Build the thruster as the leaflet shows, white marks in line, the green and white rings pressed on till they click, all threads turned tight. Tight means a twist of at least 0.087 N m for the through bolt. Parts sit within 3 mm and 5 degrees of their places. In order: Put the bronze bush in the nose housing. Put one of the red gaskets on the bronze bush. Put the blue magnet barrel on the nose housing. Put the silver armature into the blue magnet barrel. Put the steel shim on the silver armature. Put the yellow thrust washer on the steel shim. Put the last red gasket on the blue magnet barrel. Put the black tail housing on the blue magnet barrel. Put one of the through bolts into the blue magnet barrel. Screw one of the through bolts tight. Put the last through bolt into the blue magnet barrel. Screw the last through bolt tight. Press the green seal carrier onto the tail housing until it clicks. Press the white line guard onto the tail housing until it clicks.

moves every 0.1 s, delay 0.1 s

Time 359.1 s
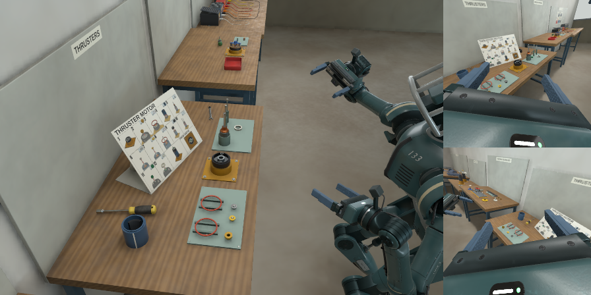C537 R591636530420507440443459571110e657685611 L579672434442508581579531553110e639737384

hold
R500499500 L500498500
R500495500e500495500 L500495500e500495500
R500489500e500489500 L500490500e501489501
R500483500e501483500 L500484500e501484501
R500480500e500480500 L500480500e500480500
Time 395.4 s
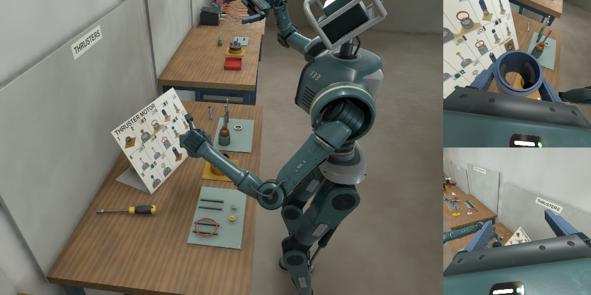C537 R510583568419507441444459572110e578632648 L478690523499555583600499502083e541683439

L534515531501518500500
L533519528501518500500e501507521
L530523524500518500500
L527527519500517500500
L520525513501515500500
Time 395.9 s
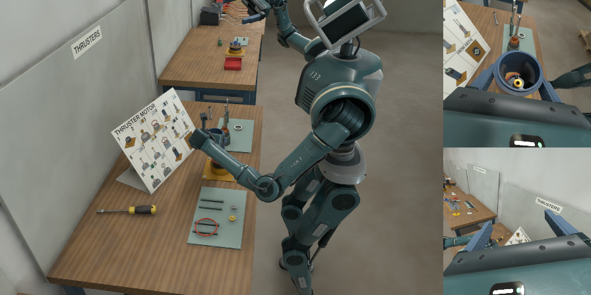C537 R510583568419507441444459572110e578632648 L496701539526555579595500469083e540686449

L514521507501512500500
L507511503501507500500
hold
L500497499500500500500
hold
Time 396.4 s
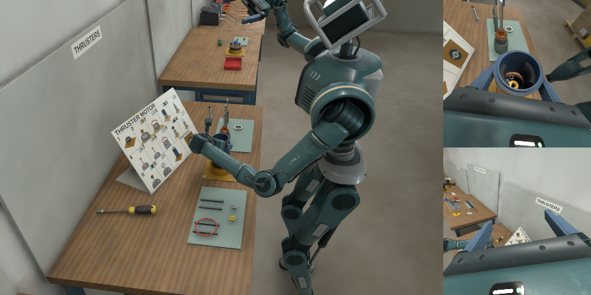C537 R510583568419507441444459572110e578632648 L501709542538555575589500455083e540687455

hold
L500498499501500500500
hold
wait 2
L501501500
L501504500
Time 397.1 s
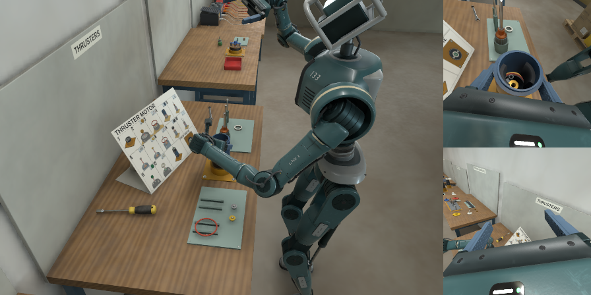C537 R510583568419507441444459572110e578632648 L501709542538555575589500455083e540687454

L502506499
L502506499
L501506499
L500504499
L500503500
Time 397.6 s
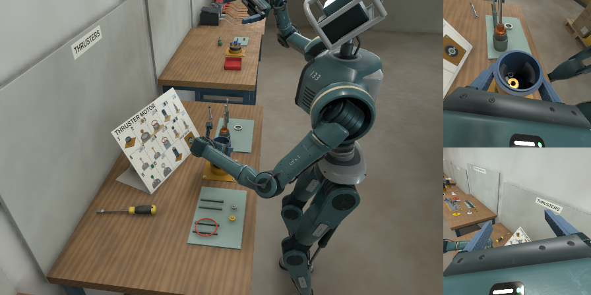C537 R510583568419507441444459572110e578632648 L501714542538555575589500455083e541687454

L500505500
L500505499
L500505499
hold
hold
L500502499
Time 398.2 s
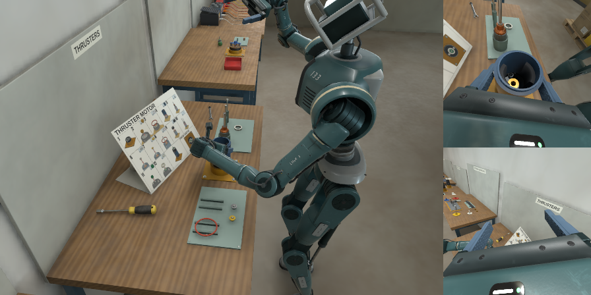C537 R510583568419507441444459572110e578632648 L501714542538555575589500455083e541687455

L500502499500500500524
hold
hold
L501500500
hold
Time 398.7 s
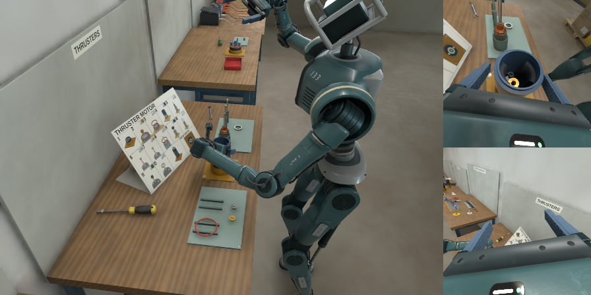C537 R510583568419507441444459572110e578632648 L501714542538555575589500455107e541687455

L500500500
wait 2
R496513501501500495500 L497490495
R492527503501499490500 L494480490
R489541506502499487500 L491472485
R489549509502499485487 L490469484500498500500
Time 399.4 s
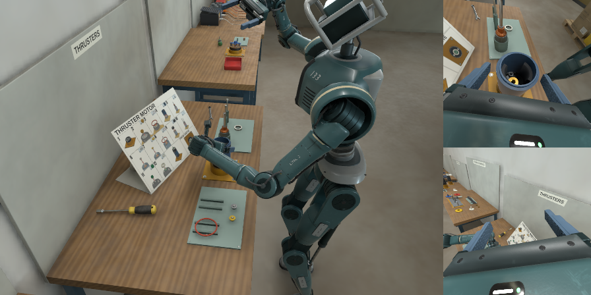C537 R508590569421515441440464571110e579633648 L500709539538555575589500455107e540686453

R491555512502499484500 L485467484499492500500e496494488
R494555514502499485482 L479468486498486500500e498495488
R497556516503499486500 L473467487498483500500e496493488
R499555518503499487488 L469466488498482500500e492491490
R501554518502500488500 L466467487498482500500
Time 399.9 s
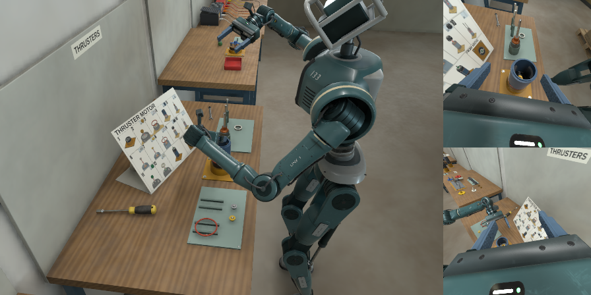C537 R505620576430539440430478568082e591636651 L489691531521557579597500474107e537683446

R503554519501500489487 L464468488498482500500
R504554518501499491500 L465470488498483500500
R504553518502499492487 L468473489498483500500
R504553517502500492500 L473478491498484500500
R504552517501500492488 L479484493499487501500
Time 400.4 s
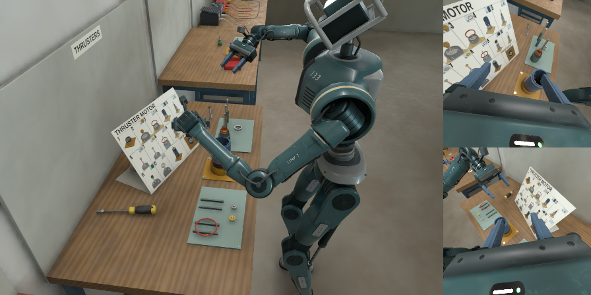C537 R507649586438552441427490567054e606629652 L471675524495560580600499507107e531676443

R504554516501499493500 L488491496499492501500
R504554514501499494495 L496497499
R504554512501500495500
R502555510501500495500
R501554506501500496500
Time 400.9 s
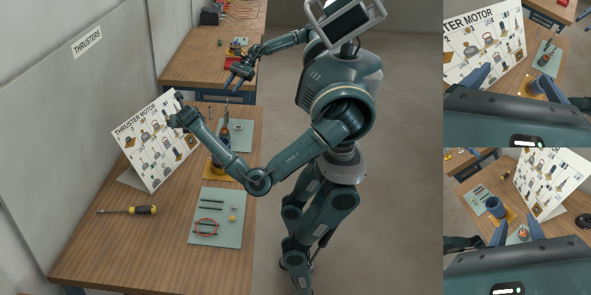C537 R509678593445560441425497566040e608629652 L467672523487561578599500517107e530673442

R500552503501500497500
R499544501
R498532499500500499500
R499517499
R499506500
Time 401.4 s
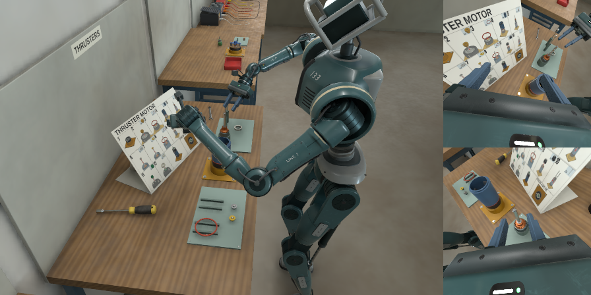C537 R509701594448562441425500566040e604642651 L467672523487561578599500517107e530673442

hold
R500499500
hold
hold
hold
R497508495501501499500
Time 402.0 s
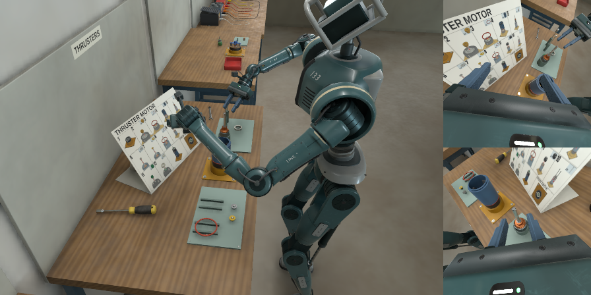C537 R509702594448562441425500566040e604643651 L467672523487561578599500517107e530673442

R493515489e489515496
R490518485501500499500e486519495
R490518486500500499500
R491514489
R493510491
